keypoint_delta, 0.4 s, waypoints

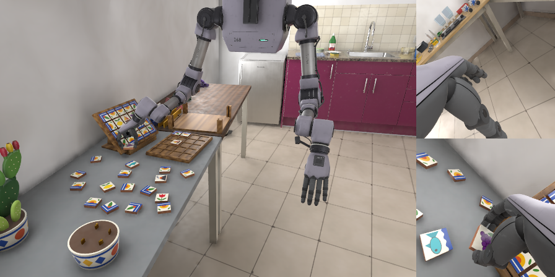R -397 598 1252, -1 100 0, -100 -1 1, 43, tips 15 17 124, 23 75 125, 5 75 125, -11 40 59, -27 38 54. L 342 593 843, 0 100 0, 39 0 92, 96, tips 15 12 123, 26 -105 124, 5 -106 125, -16 -106 122, -40 -102 103. Base. Camera 676, -1 41 91, 100 2 0

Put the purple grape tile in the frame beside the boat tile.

R592500573485500494516501509t501514498i499492499m500493498r500501498l500501498 L500500500501500501501500501 B500500500
